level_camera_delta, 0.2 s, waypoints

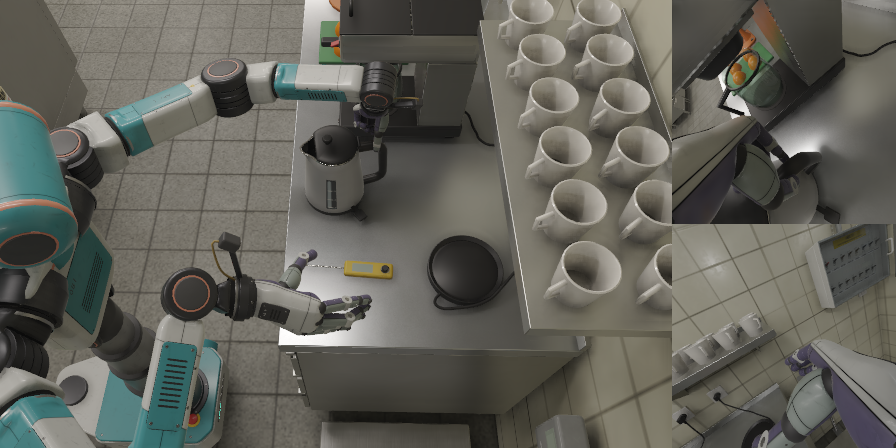R -10 752 343, 62 45 64, 72 -1 -69, 93, tips 15 -10 122, 21 103 119, 4 105 123, -13 105 119, -28 101 98. L 79 1031 828, -4 93 -37, 1 -37 -93, 4, tips 16 -29 122, 16 -63 122, 7 -33 81, -8 -30 73, -16 -30 64. Camera 1215, -1 86 50, 100 2 0

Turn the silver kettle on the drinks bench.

R500500500 L497500449499530500496t502478491i504522493m500501492r500502493l500500494
